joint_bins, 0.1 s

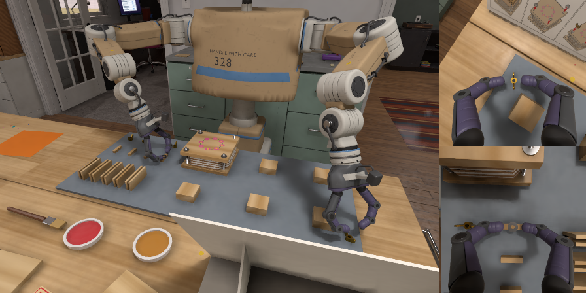R joints 93 38 -104 96 -55 12 150, 421 -164 19, 0 43 -90, 100 -1 0, 28, tips 0 -23 130, 0 22 131. L joints 102 26 -124 65 -58 -9 -104, 599 383 42, 41 28 -87, 56 -83 0, 26, tips 0 21 130, 0 -21 131. Torso joints 400. Base. Camera 1066 228 482, -82 -26 -50, -30 95 0

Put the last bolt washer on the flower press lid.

128 128 128 128 128 128 128 42 128 130 128 128 126 128 128 128 128 128 128 128 128 52 128 128 128 128 128 128 128 128 128 128
